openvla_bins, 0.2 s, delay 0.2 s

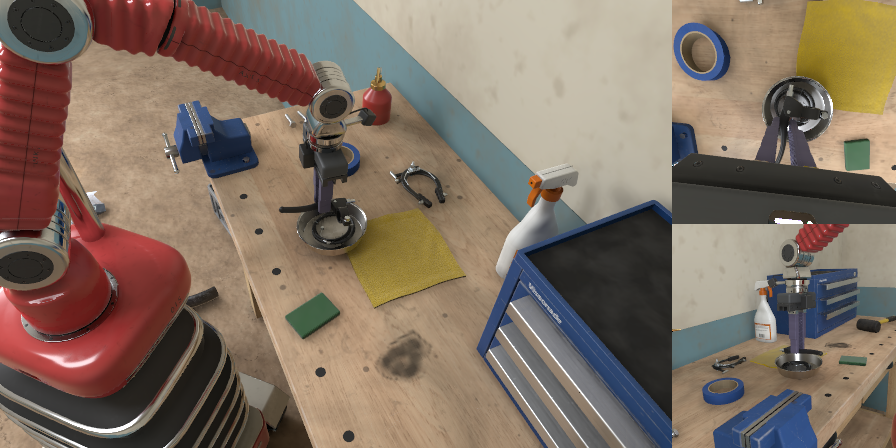R -28 -45 1034, -5 62 78, 32 75 -58, 18. Camera 825, 0 -68 -74

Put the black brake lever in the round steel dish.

129 138 139 128 128 128 0
